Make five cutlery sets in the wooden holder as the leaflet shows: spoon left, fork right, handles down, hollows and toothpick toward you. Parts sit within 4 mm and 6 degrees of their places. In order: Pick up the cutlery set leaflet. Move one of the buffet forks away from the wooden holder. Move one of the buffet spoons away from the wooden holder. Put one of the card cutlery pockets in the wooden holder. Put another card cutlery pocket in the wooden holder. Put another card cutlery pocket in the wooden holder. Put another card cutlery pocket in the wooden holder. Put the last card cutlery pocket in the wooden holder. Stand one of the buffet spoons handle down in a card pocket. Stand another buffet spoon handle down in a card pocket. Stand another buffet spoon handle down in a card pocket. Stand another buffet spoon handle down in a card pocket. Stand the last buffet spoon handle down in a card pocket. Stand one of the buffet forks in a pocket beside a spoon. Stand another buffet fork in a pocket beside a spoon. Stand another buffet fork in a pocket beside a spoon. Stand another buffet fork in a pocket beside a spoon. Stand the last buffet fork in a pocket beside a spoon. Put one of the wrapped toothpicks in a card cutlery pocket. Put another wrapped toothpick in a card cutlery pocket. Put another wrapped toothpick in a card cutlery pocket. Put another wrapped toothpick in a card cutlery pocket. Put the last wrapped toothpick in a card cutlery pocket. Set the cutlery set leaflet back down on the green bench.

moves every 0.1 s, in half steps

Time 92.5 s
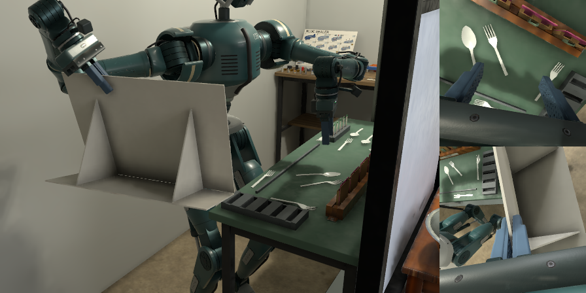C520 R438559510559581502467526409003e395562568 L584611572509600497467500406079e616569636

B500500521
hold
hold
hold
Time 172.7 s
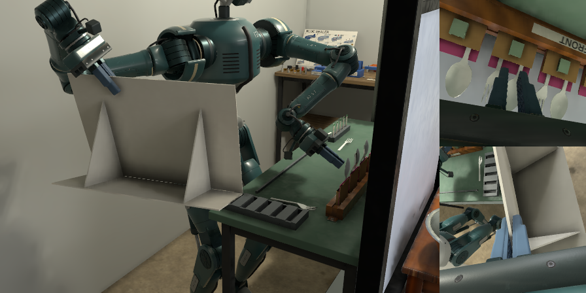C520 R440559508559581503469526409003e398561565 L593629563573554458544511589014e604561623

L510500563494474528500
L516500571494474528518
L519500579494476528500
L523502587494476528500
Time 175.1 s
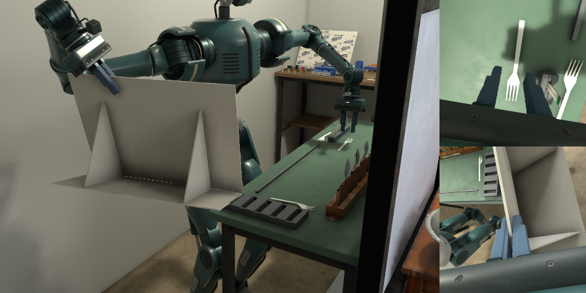C520 R440559508558581503469526409003e398561565 L628640674492597479421507561032e596555742

L507516520497482520500
L503514510499488514500
hold
hold
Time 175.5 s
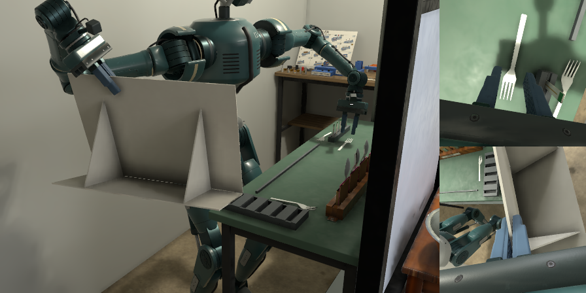C520 R441559508558581503469526409003e398561565 L629643676485596477416500555032e597555741

hold
L496514496500500500488
L492528492
L490534491
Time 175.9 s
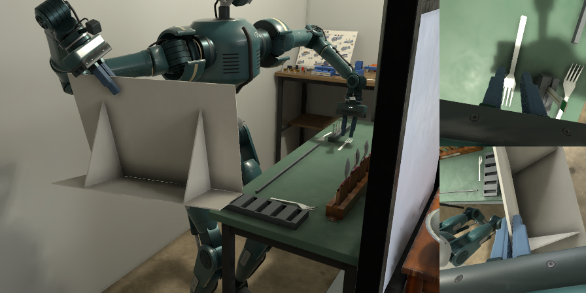C520 R440559508558581503469526409003e398561565 L628646674485596477416500555020e598555740

L492532492500500500495
L494528494
L496522496
L496512496
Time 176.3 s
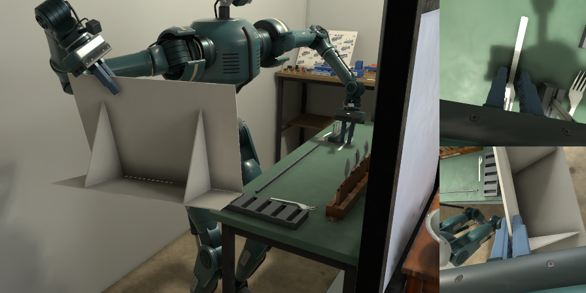C520 R440559508558581503469526409003e398561565 L626652673485596477416500555018e602555737

L498504500
hold
L500500500500500500483
hold
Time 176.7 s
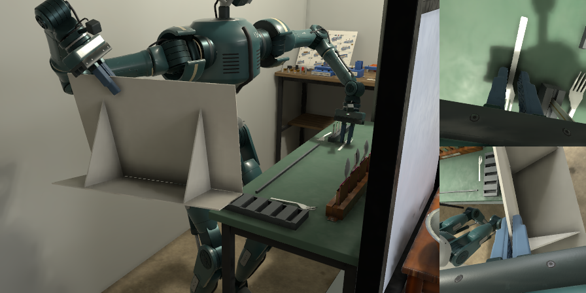C520 R440559508558581503469526409003e398561565 L626652673485596477416500555012e602555737

hold
hold
hold
hold
L500484500500502496500
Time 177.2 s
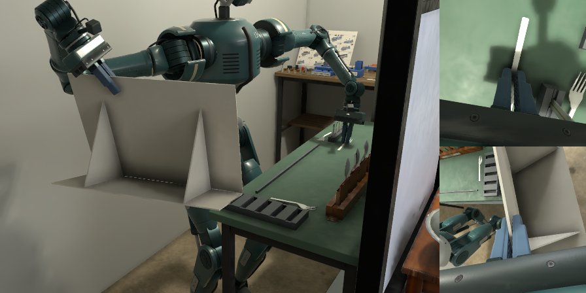C520 R440559508558581503469526409003e398561565 L626652673485596477416500555006e602555737

L500468496500506492500
L499468490503512484500
L497478482505518476500
L495484476506522472500
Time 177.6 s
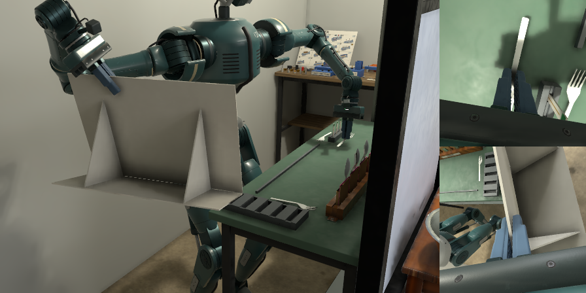C520 R440559508558581503469526409003e398561565 L626646671495598480422509562006e599554739

L496482470506522472500
L494478462506522472500
L494478458506522472500
L493476454506522470500
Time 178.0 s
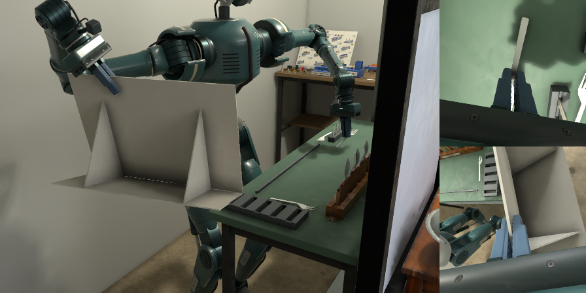C520 R440559508558581503469526409003e398561565 L625642663513598484437521575006e602554737

L491474447506522470500
L491474443506522470500
L491474439506522472500
L492472437506524472500
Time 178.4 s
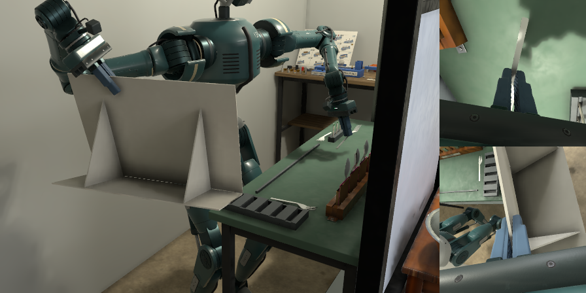C520 R440559508558581503469526409003e398561565 L623636651532594485455529585006e610556728

L492472435506524470500
L490472433506522470500e553504417
L490470431506522472500
L492470431506522470500
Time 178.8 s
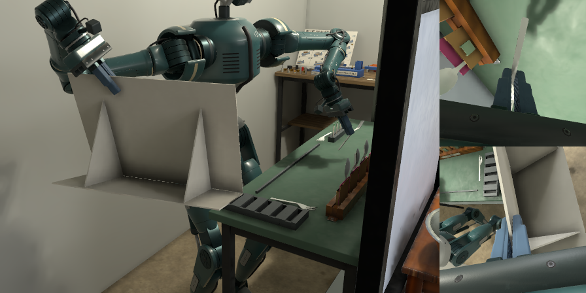C520 R441559508559581503469526409003e398561566 L621629637549585482478533592006e621557712

L492472431508522470500
L494472432508522472500
L494472432506522472500
L496474434506522470500
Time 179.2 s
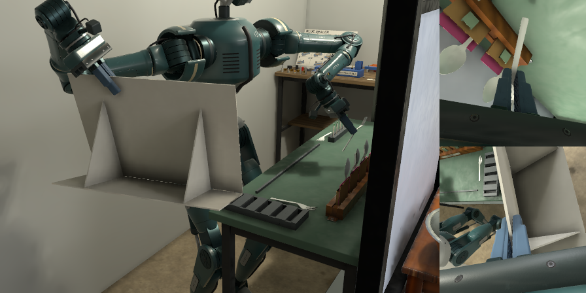C520 R440559508558581503469526409003e397561566 L619623622563574477500530595006e627558691

L496476436506522470500e509496412
L496476438506524470500
L497476442506524472500
L499480446506522472500
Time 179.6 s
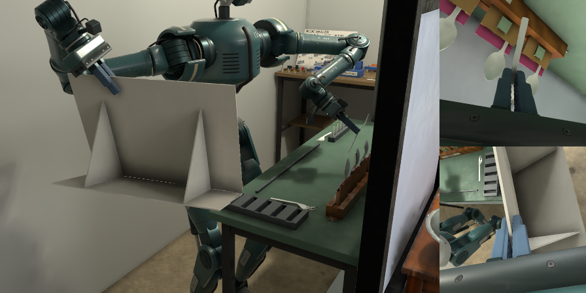C520 R440559508558581503469526409003e398561565 L618618608573560468522523595006e628558674

L501482450506522470500
L503484452506522470500
L504486458506522472500
L506488466506522472500
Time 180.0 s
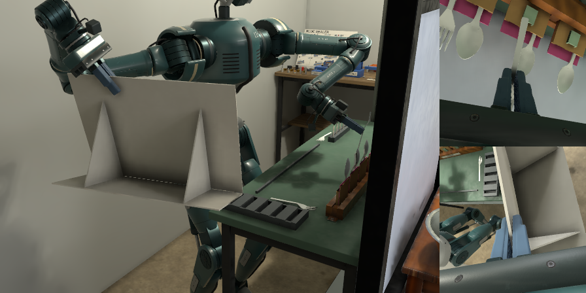C520 R440559508558581503469526409003e398561565 L618614598579545458541512590006e627557664

L508490472505522474500
L509494478505518480500
L509496484503512484500
L506500492e500508502
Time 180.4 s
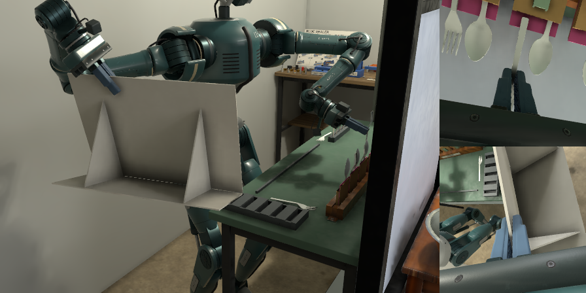C520 R440559508558581503469526409003e398561565 L620613593579534449554501584006e626555661

L502500496500502498500e500508504
hold
hold
L506502496
